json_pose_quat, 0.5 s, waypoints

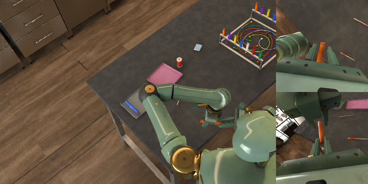R 377 124 105, -1 87 -50, 100 1 0, 14. L 377 199 111, 0 26 -97, 100 0 0, 36. Camera -343 149 1399, 53 26 -81, 23 -96 -16
{"right": {"position": [0.377, 0.124, 0.105], "rotation": [0.355, -0.610, -0.615, -0.352], "gripper": 0.014}, "left": {"position": [0.377, 0.199, 0.111], "rotation": [0.092, -0.700, -0.703, -0.091], "gripper": 0.036}}

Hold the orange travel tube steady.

{"right": {"position": [0.377, 0.114, 0.105], "rotation": [0.355, -0.609, -0.615, -0.353], "gripper": 0.000}, "left": {"position": [0.381, 0.214, 0.111], "rotation": [0.093, -0.688, -0.715, -0.086]}}
